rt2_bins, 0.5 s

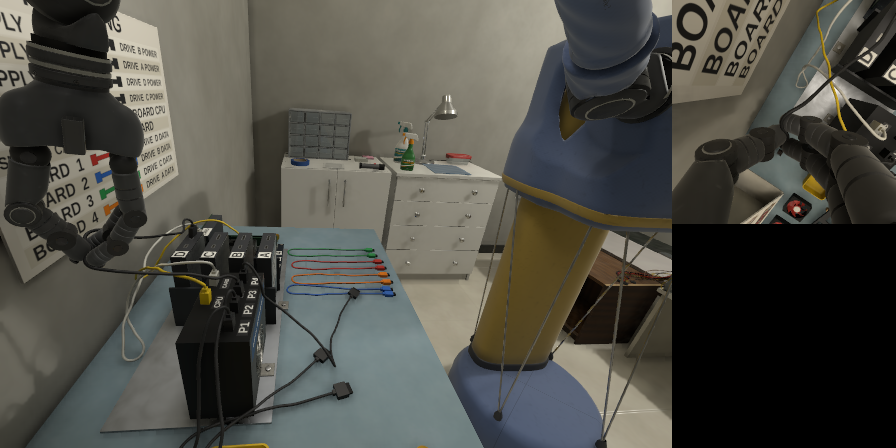R 456 -1160 1044, 1 -17 -99, -50 85 -15, 0, tips 0 -8 177, 15 4 178, -15 9 178. Base. Camera 787 -902 1231, -91 9 -41, 7 100 7

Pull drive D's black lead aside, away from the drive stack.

0 123 115 103 127 127 128 255 128 128 128 128 128 128 128 128 128 128 128 128
